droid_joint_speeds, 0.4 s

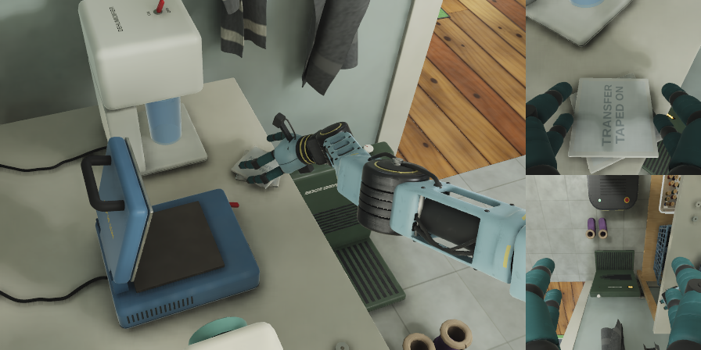R joints 114 11 -62 100 -58 115 -168, 285 3 483, 0 0 -100, 0 100 0, 112, tips 19 -66 131, 19 66 131, -19 66 131, -19 -66 131. L joints 67 23 -103 42 -150 45 5, 708 346 37, 63 43 -64, 56 -83 0, 88, tips 19 56 131, 19 -49 131, -19 -52 131, -19 52 131. Torso joints 812. Camera -97 702 927, 62 -28 -73, -37 -93 4

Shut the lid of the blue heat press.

[0.00, 0.00, 0.00, 0.00, 0.00, 0.00, 0.00, 0.00, 0.000, 0.000, 0.000, 0.000, 0.000, 0.000, 0.000, 0.000, 0.000, 0.000, 0.000, 0.000, 0.00, 0.00, 0.00, 0.01, 0.00, 0.00, 0.00, 0.09, 0.000, 0.004, 0.000, 0.000, -0.017, 0.000, 0.000, -0.004, 0.002, 0.000, 0.004, 0.002, 0.000]
